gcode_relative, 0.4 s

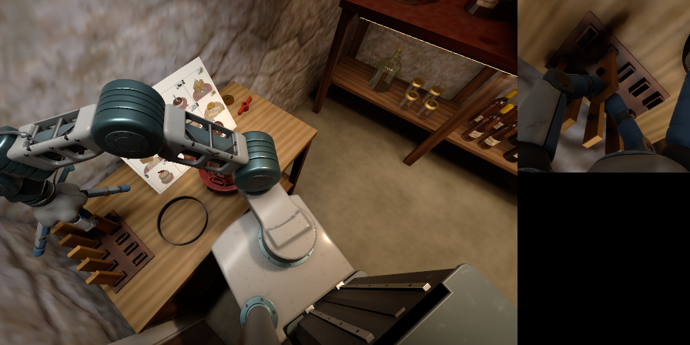R 395 454 135, -2 6 -100, -95 -30 1, 11, tips 0 -15 158, 124 0 139, 0 15 158, -124 0 138. Base. Camera -5 130 738, 40 -25 -88, -52 -85 0

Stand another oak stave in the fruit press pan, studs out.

G91 G1 X0.0 Y0.0 Z0.0 A0.0 B0.0 C0.0 S0.0
M100 (thumb) 0.0 17.1 -10.6
M100 (index) -6.5 0.0 5.8
M100 (middle) 0.0 -25.4 -16.9
M100 (ring) 6.6 0.0 5.8
